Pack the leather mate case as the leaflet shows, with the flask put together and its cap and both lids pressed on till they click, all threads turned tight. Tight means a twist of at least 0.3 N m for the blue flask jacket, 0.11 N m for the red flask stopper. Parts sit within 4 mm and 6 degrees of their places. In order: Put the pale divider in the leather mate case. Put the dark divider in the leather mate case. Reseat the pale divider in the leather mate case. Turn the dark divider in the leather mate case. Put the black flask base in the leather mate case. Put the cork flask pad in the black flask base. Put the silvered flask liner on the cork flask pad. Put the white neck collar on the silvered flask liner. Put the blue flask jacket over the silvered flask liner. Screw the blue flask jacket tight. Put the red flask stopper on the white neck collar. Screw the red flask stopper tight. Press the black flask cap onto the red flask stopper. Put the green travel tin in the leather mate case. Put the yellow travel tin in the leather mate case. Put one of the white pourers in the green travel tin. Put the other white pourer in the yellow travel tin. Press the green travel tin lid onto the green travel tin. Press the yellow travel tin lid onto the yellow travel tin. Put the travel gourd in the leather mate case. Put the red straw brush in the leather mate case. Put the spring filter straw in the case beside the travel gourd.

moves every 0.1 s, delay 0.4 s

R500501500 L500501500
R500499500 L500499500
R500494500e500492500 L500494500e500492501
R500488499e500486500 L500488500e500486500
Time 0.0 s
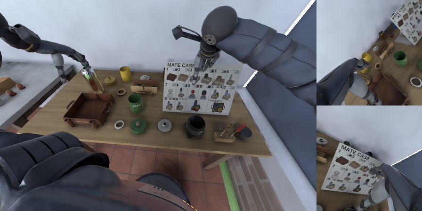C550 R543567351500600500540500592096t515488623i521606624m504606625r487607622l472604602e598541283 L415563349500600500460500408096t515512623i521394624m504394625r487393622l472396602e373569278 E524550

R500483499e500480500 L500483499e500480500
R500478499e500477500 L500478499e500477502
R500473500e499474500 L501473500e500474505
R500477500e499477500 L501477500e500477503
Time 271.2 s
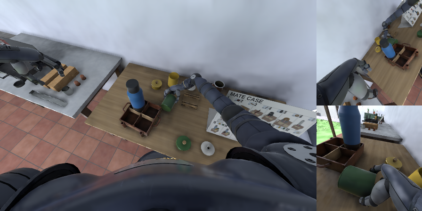C560 R525665359477588458412500548076t515504625i524595626m506594625r490540563l479539557e584605298 L396576326501600500429501430056t515489625i524418625m506418625r490460566l479460559e362547236 E495560

R500500500t502526498r500501498l500501498
R500496500
R500490500
R500485500r499501499l500501499
R500481500
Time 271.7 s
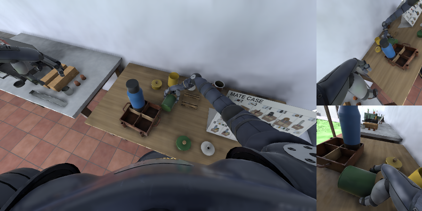C560 R525665359477588458412500548076t515503625i524595626m506594625r490540559l479539553e584605298 L396576326501600500429501430056t515489625i524418625m506418625r490460566l479460559e362547236 E495560

R501473500
R501468500r500501499l500501499
R500471500
R500478500e509491503
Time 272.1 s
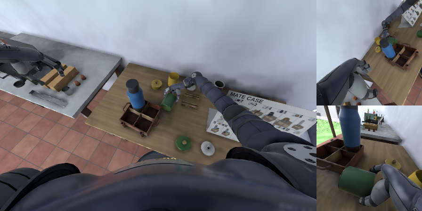C560 R525661359477588458412500548076t515504625i524595626m506594625r490541557l479541552e586605298 L396576326501600500429501430056t515489625i524418625m506418625r490460566l479460559e362547236 E495560

R500489500
R500497500
hold
hold
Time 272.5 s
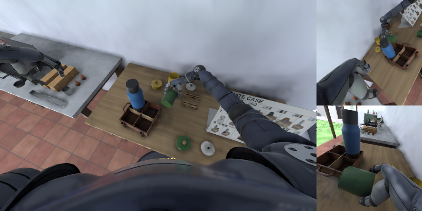C560 R525648359478588458412500548076t515504625i524595626m506594625r490542556l478542551e590602298 L396576326501600500429501430056t515489625i524418625m506418625r490460566l479460559e362547236 E495560

R498497495507496501500
R496492490515492501500
R495490487519490500500
R495489487520489501500
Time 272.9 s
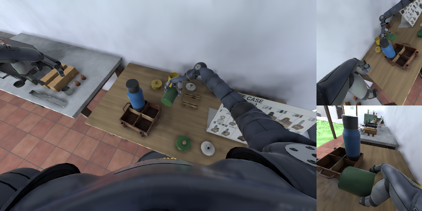C560 R525645359478588458412500548076t515504625i524595626m506594625r490542556l478542551e592601299 L396576326501600500429501430056t515489625i524418625m506418625r490460566l479460559e362547236 E495560

R495489487520489501500
R495490487520489501500
R494491486520488501500
R495491486520489501500
